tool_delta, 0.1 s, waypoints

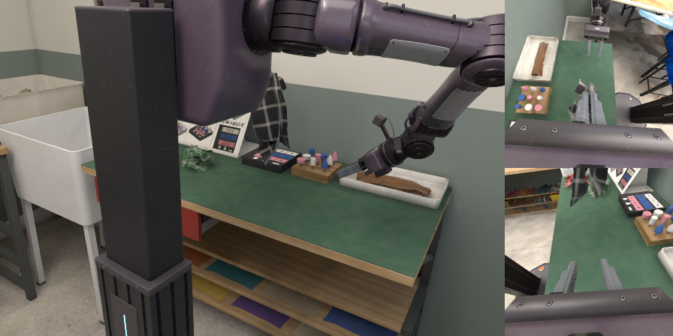R 265 424 1027, -67 58 47, 58 0 81, 40. L 51 199 1194, 55 74 -37, -56 0 -83, 2. Base. Camera 1404, 1 38 92, 100 -2 0

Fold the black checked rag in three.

R500500499 L500500501500501499498 B500499500
